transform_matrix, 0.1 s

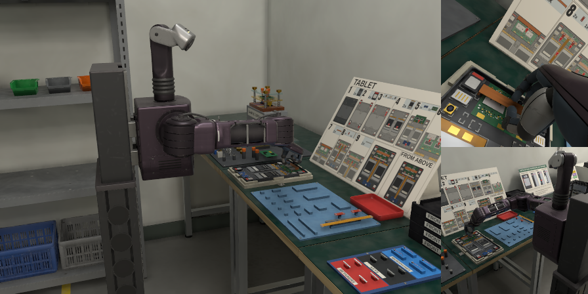R 541 187 24, 0 13 -99, 100 0 0, 3, tips 15 27 90, 16 49 92, 5 37 58, -8 35 52, -18 33 47. Base. Camera -90 -1266 565, 23 93 -28, 97 -24 -2
matrix: -0.001 1.000 0.000 0.541 0.992 0.001 0.128 0.187 0.128 0.000 -0.992 0.024; gripper: 0.003; thumb: 0.015 0.027 0.090; index: 0.016 0.049 0.092; middle: 0.005 0.037 0.058; ring: -0.008 0.035 0.052; little: -0.018 0.033 0.047
base: 0.000 0.000 0.000

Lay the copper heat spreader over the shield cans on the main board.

matrix: 0.004 1.000 0.024 0.539 0.990 -0.008 0.142 0.187 0.142 0.023 -0.990 0.021; gripper: 0.000; thumb: 0.015 0.029 0.089; index: 0.016 0.047 0.091; middle: 0.005 0.037 0.059
